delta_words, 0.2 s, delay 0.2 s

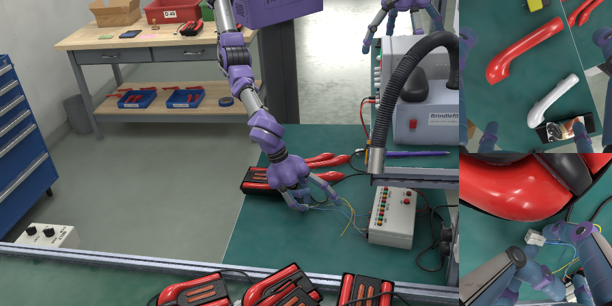R 107 905 1087, 33 93 -14, 85 -36 -38, 55, tips 0 35 122, 28 0 180, 0 110 179, -7 1 176. L 446 503 1292, 0 100 0, -100 0 -6, 195, tips 0 110 179, 110 0 179, 0 -110 179, -110 0 179. Camera 926, -7 53 84, 99 13 0

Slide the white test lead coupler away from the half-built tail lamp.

R right 10 up 2 near 15 tipnear 2 cw 24 tipright 5t500500503i496499499m500500501r509500494 L right 0
